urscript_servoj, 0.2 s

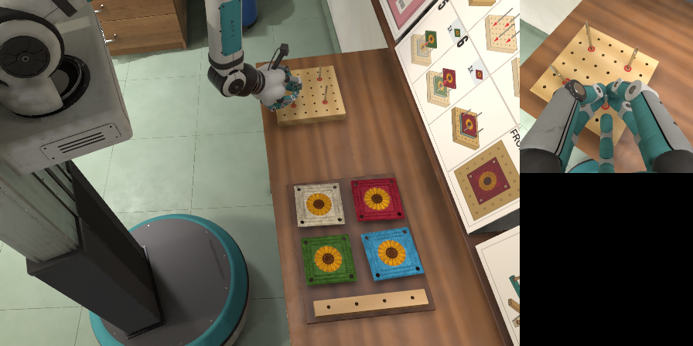R joints -12 65 121 -2 -55 142, 568 116 897, 73 18 -66, -36 -72 -60, 24, tips 0 -13 147, 12 -5 147, 5 7 147, -23 31 147, -9 -4 148. Torso joints 888. Camera 242 -611 1755, 14 51 -85, 93 -37 -6
servoj([-0.2113, 1.1299, 2.1195, -0.0291, -0.9590, 2.4826])
rq_move(216)
set_thumb([0.000, -0.013, 0.147])
set_index([0.012, -0.005, 0.147])
set_middle([0.005, 0.007, 0.147])
set_ring([-0.023, 0.031, 0.147])
set_little([-0.009, -0.004, 0.148])
set_torso([0.888])

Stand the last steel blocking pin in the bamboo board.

servoj([-0.2104, 1.1491, 2.1070, -0.0297, -0.9656, 2.4822])
rq_move(240)
set_thumb([0.000, -0.012, 0.147])
set_index([0.012, -0.004, 0.147])
set_middle([0.002, 0.002, 0.144])
set_ring([-0.022, 0.031, 0.147])
set_little([-0.001, -0.002, 0.144])
